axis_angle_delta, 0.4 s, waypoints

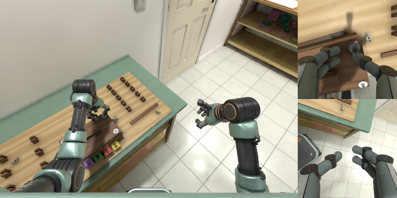R 441 -226 1065, 39 16 -91, 81 -53 26, 19, tips 0 -19 146, 12 18 147, -12 17 147. L 512 260 950, 1 0 -100, 38 -92 0, 27, tips 0 22 145, 12 -22 147, -12 -22 147. Base. Head 0 54. Camera 128 0 1641, 58 0 -81, 0 -100 0

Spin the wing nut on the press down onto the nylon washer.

right position: -0.1 0.0 0.0; rotation: -0.64 0.46 -0.62 0.3; gripper: 1.9; thumb: 0.0 0.0 0.0; index: 0.0 -0.1 0.0; middle: 0.0 0.0 0.0
left position: 0.1 3.4 -0.3; rotation: 0.00 0.09 1.00 10.1; gripper: 3.0; thumb: 0.0 0.3 0.1; index: 0.0 -0.1 0.0; middle: 0.0 0.0 0.0
base: 0.0 -0.1 0.0
